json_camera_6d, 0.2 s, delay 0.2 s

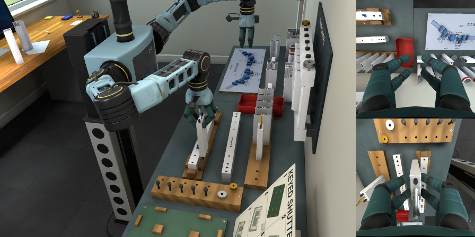R 78 9 1075, 11 82 57, -95 -8 30, 12, tips 19 -14 129, 19 14 129, -19 14 129, -19 -14 129. L 306 -337 1420, 10 83 56, 29 -56 78, 22, tips 19 19 131, 19 -19 131, -19 -19 131, -19 19 131. Base. Camera 834, -10 -82 -56
{"right": {"position": [0.078, 0.009, 1.075], "rotation": [-0.288, 0.573, -0.767, -0.951, -0.079, 0.298], "gripper": 0.012, "thumb": [0.019, -0.014, 0.129], "index": [0.019, 0.014, 0.129], "middle": [-0.019, 0.014, 0.129], "ring": [-0.019, -0.014, 0.129]}, "left": {"position": [0.306, -0.337, 1.420], "rotation": [-0.952, -0.081, 0.297, 0.290, -0.559, 0.777], "gripper": 0.022, "thumb": [0.019, 0.019, 0.131], "index": [0.019, -0.019, 0.131], "middle": [-0.019, -0.019, 0.131], "ring": [-0.019, 0.019, 0.131]}, "base": [0.000, 0.000, 0.000]}

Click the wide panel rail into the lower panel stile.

{"right": {"position": [0.043, 0.017, 1.093], "rotation": [-0.288, 0.572, -0.768, -0.953, -0.090, 0.290], "gripper": 0.000, "thumb": [0.019, 0.018, 0.106], "index": [0.019, -0.033, 0.083], "middle": [-0.019, -0.033, 0.084], "ring": [-0.019, 0.033, 0.084]}, "left": {"position": [0.307, -0.337, 1.420], "rotation": [-0.952, -0.080, 0.297, 0.289, -0.560, 0.777], "gripper": 0.022, "thumb": [0.019, 0.019, 0.131], "index": [0.019, -0.019, 0.131], "middle": [-0.019, -0.019, 0.131], "ring": [-0.019, 0.019, 0.131]}, "base": [0.000, 0.000, 0.000]}
